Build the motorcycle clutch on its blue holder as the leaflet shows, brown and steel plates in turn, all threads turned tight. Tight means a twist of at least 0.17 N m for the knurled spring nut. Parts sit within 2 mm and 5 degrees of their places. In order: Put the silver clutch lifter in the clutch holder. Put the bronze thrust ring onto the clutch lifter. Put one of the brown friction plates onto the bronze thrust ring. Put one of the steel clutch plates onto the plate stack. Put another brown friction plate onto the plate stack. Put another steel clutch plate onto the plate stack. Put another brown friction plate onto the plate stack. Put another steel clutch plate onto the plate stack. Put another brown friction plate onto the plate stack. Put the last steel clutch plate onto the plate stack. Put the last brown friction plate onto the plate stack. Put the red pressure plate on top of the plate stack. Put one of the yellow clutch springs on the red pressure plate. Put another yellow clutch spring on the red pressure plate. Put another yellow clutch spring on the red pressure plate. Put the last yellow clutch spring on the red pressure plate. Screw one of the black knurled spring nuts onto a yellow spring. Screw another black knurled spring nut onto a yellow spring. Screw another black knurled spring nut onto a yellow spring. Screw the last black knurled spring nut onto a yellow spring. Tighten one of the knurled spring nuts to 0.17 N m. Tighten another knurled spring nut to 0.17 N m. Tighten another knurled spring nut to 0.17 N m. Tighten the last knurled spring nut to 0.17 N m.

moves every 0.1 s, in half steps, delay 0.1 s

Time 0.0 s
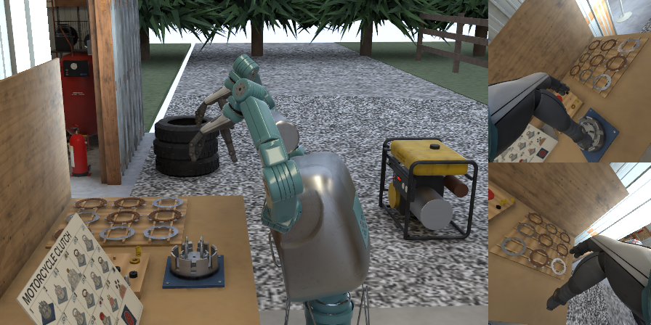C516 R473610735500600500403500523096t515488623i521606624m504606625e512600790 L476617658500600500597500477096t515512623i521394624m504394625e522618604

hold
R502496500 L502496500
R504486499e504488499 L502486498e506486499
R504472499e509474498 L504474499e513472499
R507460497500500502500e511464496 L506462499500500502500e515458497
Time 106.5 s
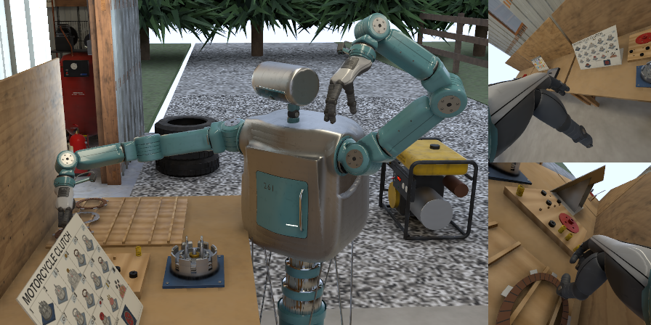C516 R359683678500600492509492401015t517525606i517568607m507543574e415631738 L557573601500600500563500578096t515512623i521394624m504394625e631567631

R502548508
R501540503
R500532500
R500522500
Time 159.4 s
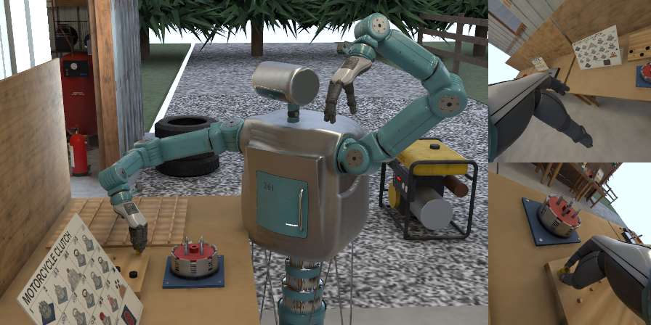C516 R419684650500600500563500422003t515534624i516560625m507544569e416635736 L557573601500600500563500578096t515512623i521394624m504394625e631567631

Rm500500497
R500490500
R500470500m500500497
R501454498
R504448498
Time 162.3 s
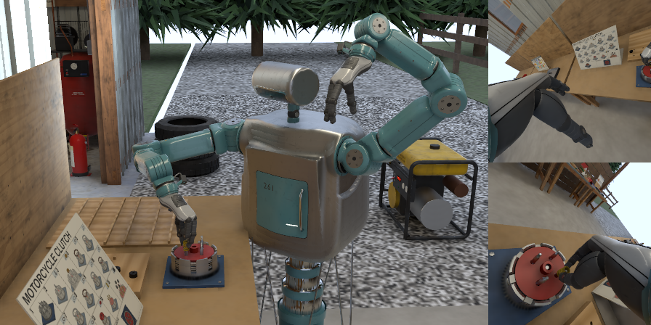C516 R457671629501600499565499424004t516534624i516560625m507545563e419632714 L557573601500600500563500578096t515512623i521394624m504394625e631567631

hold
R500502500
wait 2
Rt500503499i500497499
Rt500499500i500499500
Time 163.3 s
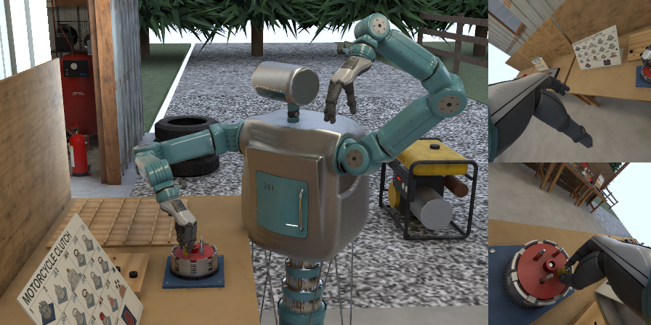C516 R457674629500600499565499424006t516532624i516562625m507545563e419633714 L557573601500600500563500578096t515512623i521394624m504394625e631567631

R494456501500502500500
R485454505500504500500m500500501
R460464510500512500500t500499500i500501500m500500502e490476522
R429480513501520498500t500498500m500499507e487482537
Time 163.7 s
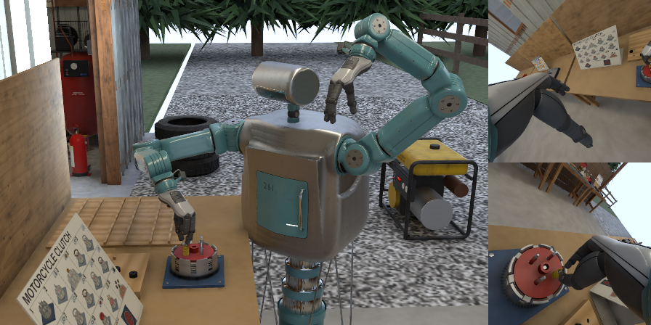C516 R455666629500600498563499423007t515532624i516562625m507545563e418630714 L557573601500600500563500578096t515512623i521394624m504394625e631567631

R406492519501528498500m500499505e488490547
R395498522500530500500m499499507e490494548
R391500524500532500500m499500505
R391504524502532501500m500500505
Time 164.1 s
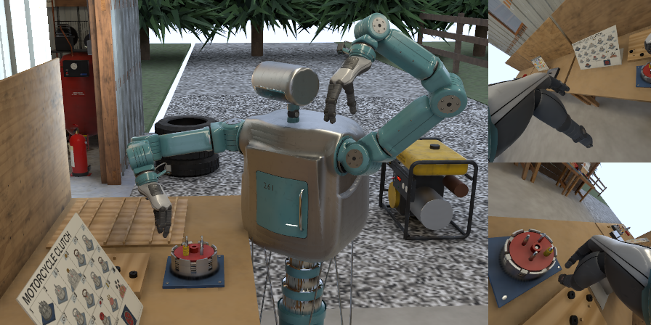C516 R437664633501600499548498413008t515530624i516563625m507544569e416627723 L557573601500600500563500578096t515512623i521394624m504394625e631567631

R391510524502532501500m500500502
R392516522502532501500m500500502
R392518522502532501500m500500501
R392520522500532500500
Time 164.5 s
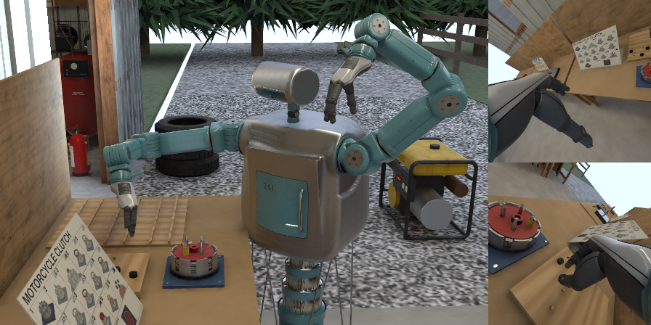C516 R414665638501600499527499404008t515530624i516563625m506543574e415627730 L557573601500600500563500578096t515512623i521394624m504394625e631567631

R392520522499532502500i500501500e500500512
R392520522501532503500e499496502
R400518521502530501500e500498493
R414518518502526501500e502504489
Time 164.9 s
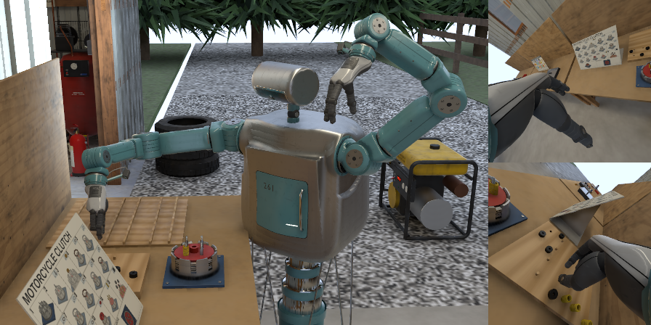C516 R391670642500600500503500400008t515530624i516564625m506543574e415627732 L557573601500600500563500578096t515512623i521394624m504394625e631567631

R439512513501518503500e501500491
R472506506499508502500
hold
hold
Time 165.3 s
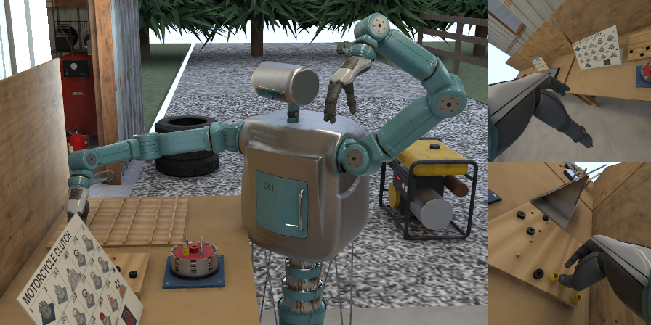C516 R378672645500600500490500401008t515530624i516564625m506543574e415628730 L557573601500600500563500578096t515512623i521394624m504394625e631567631

R500500500
R498512499t500497501i500503500
R498532496
R499546497
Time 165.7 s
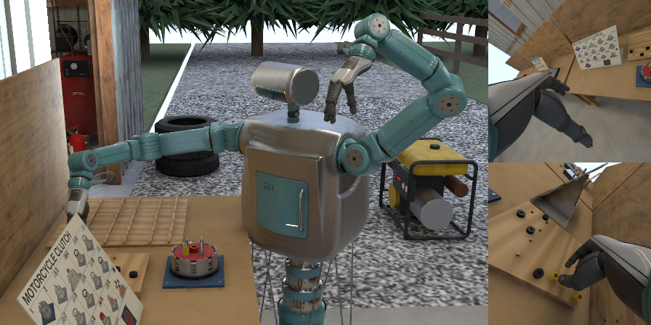C516 R378674645500600500490500401010t515529624i516565625m506543574e415628730 L557573601500600500563500578096t515512623i521394624m504394625e631567631

R498544499i499501500
R500536500
R500526500
R500518500
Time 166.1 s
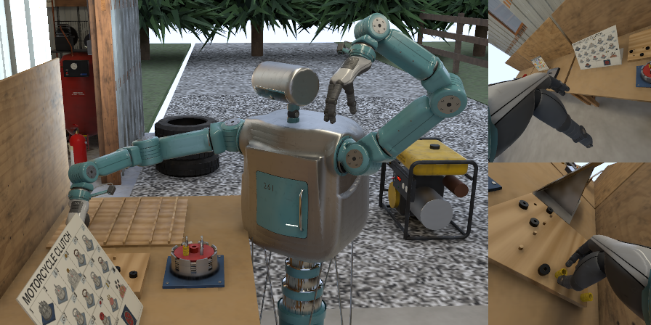C516 R378683645500600500490500401013t515527625i515567625m506543574e416632729 L557573601500600500563500578096t515512623i521394624m504394625e631567631

hold
hold
hold
Rt500506500i500495500
hold
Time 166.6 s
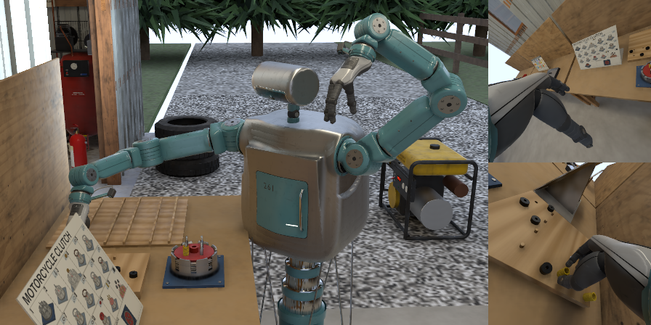C516 R378684645500600500490500401013t515527625i515567625m506543574e416633729 L557573601500600500563500578096t515512623i521394624m504394625e631567631

Rt500506500i500495500
Rt500506499i501495500
Rt500502500i500499500
Rt500504499i500496499m500500499
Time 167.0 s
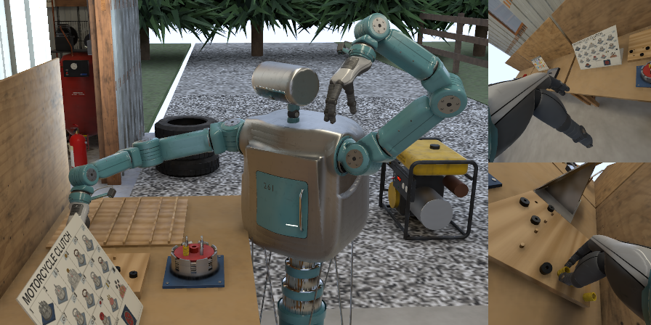C516 R378684645500600500490500401004t515533625i515562626m506543574e416633729 L557573601500600500563500578096t515512623i521394624m504394625e631567631

Rt501508497i501492497m500500497
hold
Rt501509498i501492498m500500497
Rt501509498m500500497
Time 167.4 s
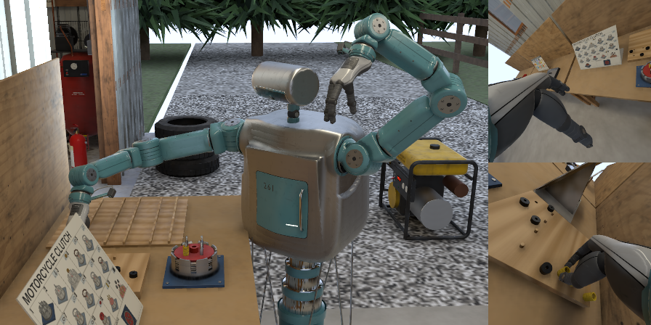C516 R378684645500600500490500401003t515534624i516561625m506544572e416633729 L557573601500600500563500578096t515512623i521394624m504394625e631567631

Rm500500497
Rm500500497
hold
Rm500500497
R500490500
R500472500m500500497
